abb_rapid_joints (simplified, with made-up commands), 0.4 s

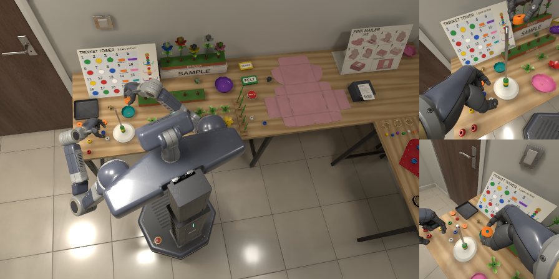R joints 4 43 -31 105 22 -96 47, 505 9 286, -1 42 -91, 100 4 0, 15, tips 16 25 125, 15 66 126, 7 44 67, -10 42 60, -21 40 54. L joints 68 41 -69 101 69 -78 -1, 459 181 173, -18 -39 -91, -91 42 0, 25, tips 15 -19 124, 15 -74 125, 6 -44 74, -10 -40 66, -21 -39 59. Torso joints 591. Base. Camera -352 165 1685, 31 -27 -91, -50 -86 8
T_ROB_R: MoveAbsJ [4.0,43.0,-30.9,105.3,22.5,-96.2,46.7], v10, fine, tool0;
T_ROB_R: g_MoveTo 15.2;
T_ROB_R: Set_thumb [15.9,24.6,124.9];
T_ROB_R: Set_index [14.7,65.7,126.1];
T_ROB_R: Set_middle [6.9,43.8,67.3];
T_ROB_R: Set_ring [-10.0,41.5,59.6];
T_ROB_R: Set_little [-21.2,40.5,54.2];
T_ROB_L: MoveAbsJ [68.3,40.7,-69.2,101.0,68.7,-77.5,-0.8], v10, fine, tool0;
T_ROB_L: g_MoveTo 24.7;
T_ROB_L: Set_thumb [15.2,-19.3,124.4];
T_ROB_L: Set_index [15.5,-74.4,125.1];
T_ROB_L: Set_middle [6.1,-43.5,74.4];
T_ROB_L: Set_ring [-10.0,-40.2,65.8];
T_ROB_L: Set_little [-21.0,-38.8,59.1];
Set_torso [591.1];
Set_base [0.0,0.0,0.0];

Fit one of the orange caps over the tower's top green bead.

T_ROB_R: MoveAbsJ [-1.2,49.0,-30.1,102.5,27.6,-98.1,46.3], v150, fine, tool0;
T_ROB_R: g_MoveTo 0.0;
T_ROB_R: Set_thumb [15.9,31.7,123.9];
T_ROB_R: Set_index [15.9,58.6,124.0];
T_ROB_R: Set_middle [5.9,43.9,67.6];
T_ROB_R: Set_ring [-10.0,41.5,60.3];
T_ROB_R: Set_little [-21.5,40.5,54.5];
T_ROB_L: Set_thumb [15.0,-19.4,124.4];
T_ROB_L: Set_index [15.4,-73.4,125.3];
T_ROB_L: Set_middle [6.1,-43.6,74.6];
T_ROB_L: Set_ring [-10.1,-40.2,65.7];
T_ROB_L: Set_little [-21.3,-38.9,58.8];
Set_base [0.0,-0.1,0.0];
